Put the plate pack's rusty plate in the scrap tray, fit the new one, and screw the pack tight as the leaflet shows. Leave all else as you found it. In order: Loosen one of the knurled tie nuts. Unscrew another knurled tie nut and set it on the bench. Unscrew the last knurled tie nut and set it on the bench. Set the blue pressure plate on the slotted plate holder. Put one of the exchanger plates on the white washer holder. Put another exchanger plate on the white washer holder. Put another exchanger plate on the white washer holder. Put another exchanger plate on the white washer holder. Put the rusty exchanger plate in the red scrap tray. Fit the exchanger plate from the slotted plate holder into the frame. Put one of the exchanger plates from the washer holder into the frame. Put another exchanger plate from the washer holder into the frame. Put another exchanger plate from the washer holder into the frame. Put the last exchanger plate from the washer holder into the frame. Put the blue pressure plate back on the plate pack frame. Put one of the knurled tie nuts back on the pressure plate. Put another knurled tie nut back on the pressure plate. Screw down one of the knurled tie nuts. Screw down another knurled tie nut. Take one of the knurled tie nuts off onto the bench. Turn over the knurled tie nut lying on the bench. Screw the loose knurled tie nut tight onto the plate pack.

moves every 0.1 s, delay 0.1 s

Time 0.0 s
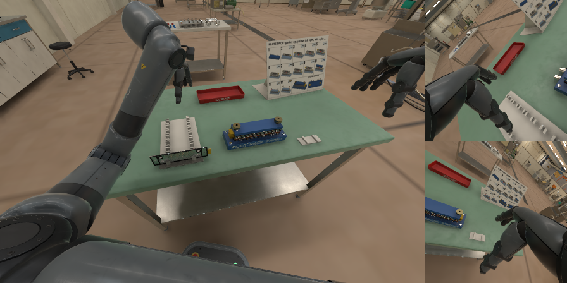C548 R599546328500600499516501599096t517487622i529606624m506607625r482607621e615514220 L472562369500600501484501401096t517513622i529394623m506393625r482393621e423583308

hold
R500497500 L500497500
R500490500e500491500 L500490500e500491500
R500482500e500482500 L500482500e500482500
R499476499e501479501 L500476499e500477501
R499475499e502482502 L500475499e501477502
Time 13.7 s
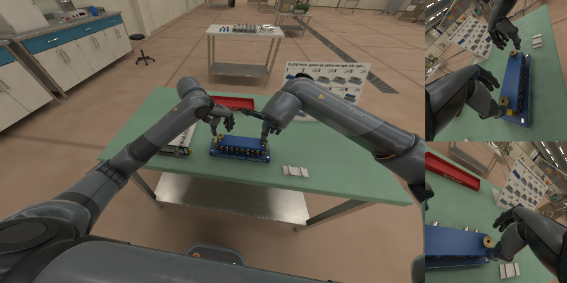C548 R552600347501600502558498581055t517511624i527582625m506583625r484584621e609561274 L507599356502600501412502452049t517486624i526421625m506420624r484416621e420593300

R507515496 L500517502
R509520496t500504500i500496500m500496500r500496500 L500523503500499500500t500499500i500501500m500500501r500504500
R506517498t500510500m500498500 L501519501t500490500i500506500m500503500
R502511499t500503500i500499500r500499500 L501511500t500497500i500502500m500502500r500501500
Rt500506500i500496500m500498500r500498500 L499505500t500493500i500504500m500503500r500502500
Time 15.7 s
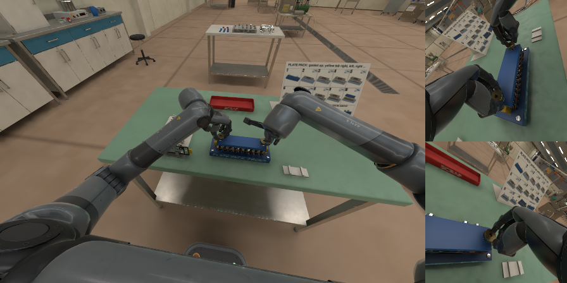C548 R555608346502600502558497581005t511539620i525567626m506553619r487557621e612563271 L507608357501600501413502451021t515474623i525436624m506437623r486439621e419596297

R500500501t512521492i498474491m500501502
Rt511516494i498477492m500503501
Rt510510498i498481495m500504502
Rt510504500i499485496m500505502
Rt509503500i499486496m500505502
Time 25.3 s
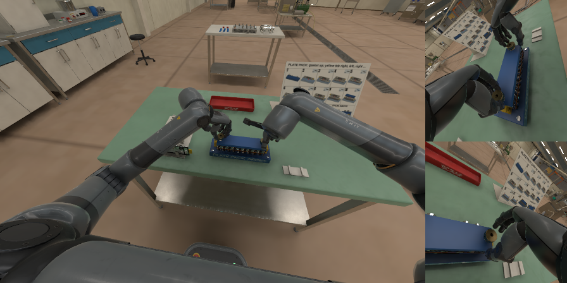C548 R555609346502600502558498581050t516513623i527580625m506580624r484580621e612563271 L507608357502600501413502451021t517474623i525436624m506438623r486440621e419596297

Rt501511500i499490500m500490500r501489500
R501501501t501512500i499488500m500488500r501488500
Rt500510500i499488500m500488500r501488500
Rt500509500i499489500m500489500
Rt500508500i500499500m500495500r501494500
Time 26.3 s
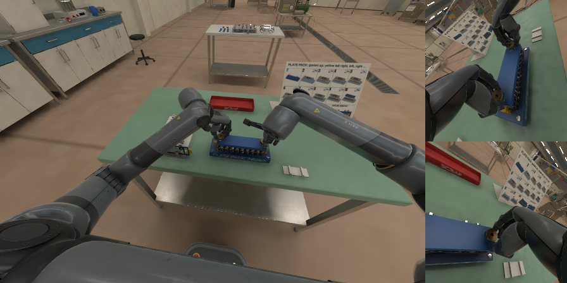C548 R555610346502600502558498581014t516531622i525566625m506558622r486559621e612563271 L507608357502600501413502451021t517474623i525436624m506438623r486440621e419596297

R500500501t508536482i497469487m500493498r500497500
Rt510532484i497468486r500496500
Rt510529487i498471489
Rt510524490i498474491m500501501
Rt509518494i498478493m500503502
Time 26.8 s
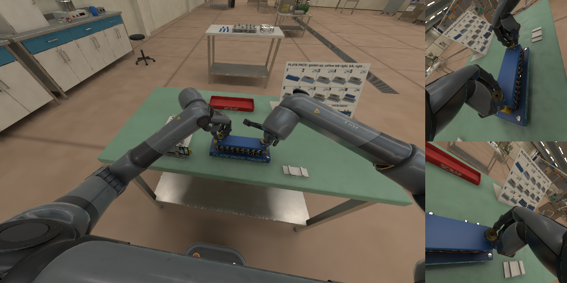C548 R555609346502600502558497581006t513535621i525566626m506550620r487555621e612563271 L507608357502600501413502451021t516474623i525436624m506438623r486440621e419596297

Rt509511497i498482495m500505503
Rt508506499i499485496m500505503
R499501501t508504500i499487497m500505502
Rt507502500i499489497
Rt506502500m500503501
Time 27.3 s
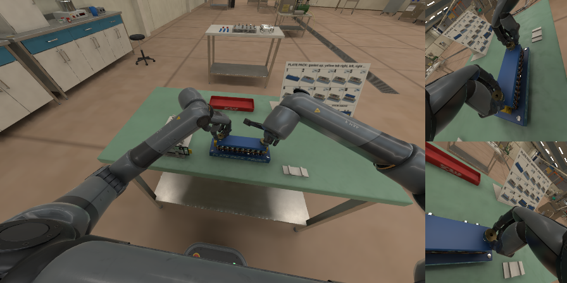C548 R555609346502600502558497581013t515531623i525565626m506557623r487555621e611563271 L507608357501600501413502451021t516474623i525436624m506438623r486440621e419596297

Ri499490497
Rt506507499i499488497m500499500
Rt506512497i499486496m500498499
Rt506513497
Rt506511497
Rt506510497i499487496
hold
Rt506509498
Rt506511497i499486495
Rt507512497i499485495
hold
Rt507514496i498484495m500499500 Lt508458481m500511495
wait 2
Rt504508498i499491497
Rt500501500i500499500
Rt500499500i500501500m500502500r500501500
Rt501498500i500501500m500503500r500502500
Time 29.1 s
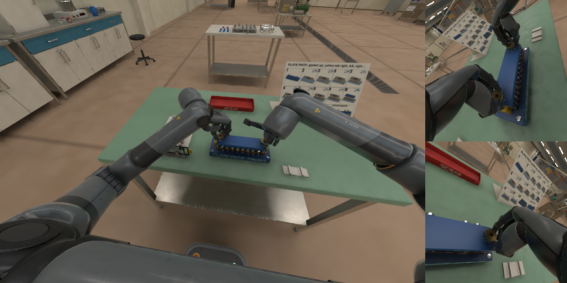C548 R555609346502600502558497581014t514531623i525566626m506555623r487555621e611563271 L507608357501600501413502451021t517475623i525436624m506438623r486440621e419596297

Rt501497500i500501499m500503500r500503500
Rt501497500i500501499m500503500r500504500
Rt501492500i501506499m500511501r499510500
R501500500t501487500i501512499m500517501r499514500
Rt501486500i501513499m500518501r498518500
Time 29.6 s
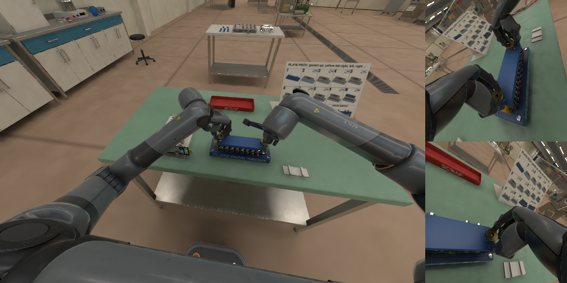C548 R555610346501600502558498581028t515524623i526571625m506564624r486563621e611563271 L507608357502600501413502451021t517474623i525436624m506438623r486440621e419596297

Rt501492501i501507500r499515500
Rm500506500
Ri500499500
hold
hold
hold
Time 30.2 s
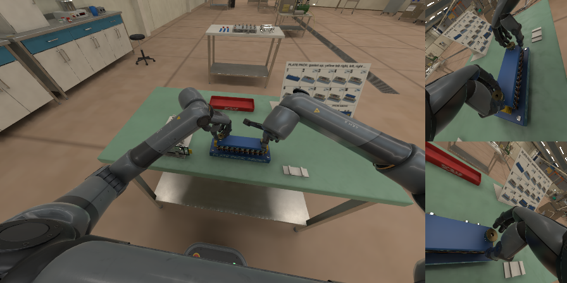C548 R555609346502600502558498581050t517513624i527580624m506580624r484580621e612563271 L507608357502600501413502451021t517475623i525436624m506438623r486440621e419596297

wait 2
R501502500
R501503500t500506499i500495500m500495500r500495500
Rt500511499i499490500m500490500r501489500
Rt500512499i499488500m500488500r501488500
Rt500510500i499488500m500488500r501487500
Rt500499500i499489500m500489500r501494500
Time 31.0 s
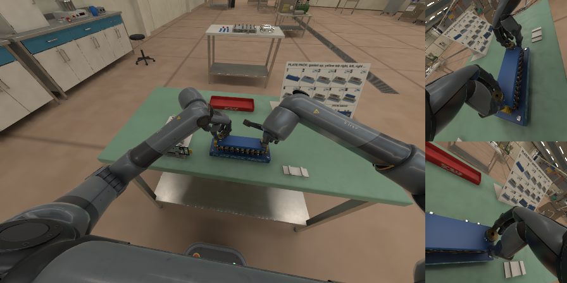C548 R555610346501600502558498581031t516522623i526570625m506569624r485569621e612564271 L507608357502600501413502451021t517474623i525436624m506438623r486440621e419596297

R501501501t502512497i500495498m500500499r500498500
Rt504529490i499486494m500498497
Rt506543481i498479490m500495495
Ri498478492m500494497
hold
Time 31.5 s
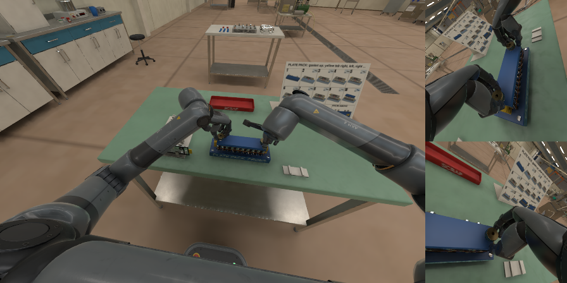C548 R555610346501600501558498581021t514527622i525568624m506560620r486565621e612564271 L507608357502600501413502451021t517474623i525436624m506438623r486440621e419596297

Rt508537483
R501501503
hold
hold
hold
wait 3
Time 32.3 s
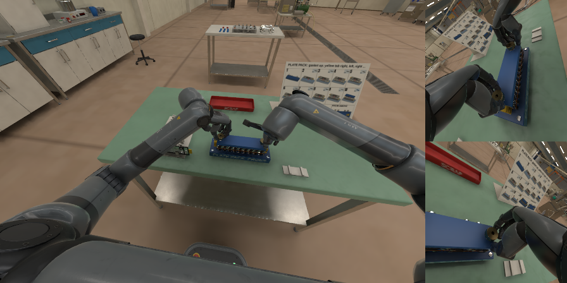C548 R555610346501600501559498581018t513528622i525568624m506558620r486565621e612564271 L507608357502600501413502451021t517474623i525436624m506438623r486440621e419596297

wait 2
R501501501500500500500
hold
Rt508535483i498473491m500495500r500499500
Rt509532484i498471489m500493499r501494500
Rt509528487i498473491
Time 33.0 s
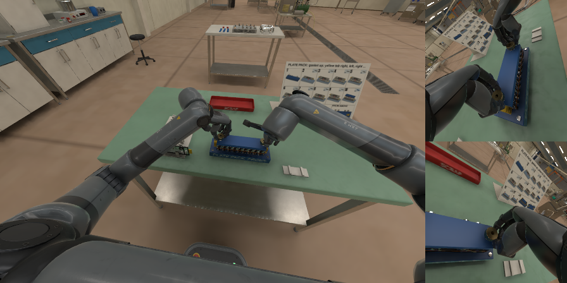C548 R556610346502600502559497581000t512545617i525564624m506556621r486563621e612563270 L507608357501600501413502451021t517475623i525436624m506438623r486440621e419596297

R497501501t505506498i499491497m500499499r500499500
R496500501t501491502i500505500m500502499r500505500
Rt501491502i501506500m500503499r499506500
Rt501491502i500505500m500503500r500505500
R497500501500499500500t502493501i500504500m500503500r500504500
